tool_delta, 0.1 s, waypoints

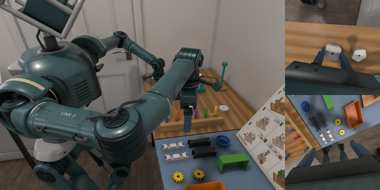R 119 410 495, 0 100 0, -13 0 -99, 110. L 58 622 974, 0 100 0, 8 0 100, 44. Base. Camera 660, -4 53 85, 100 7 0

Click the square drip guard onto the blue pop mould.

R500500500 L443544437500500490490 B500500500
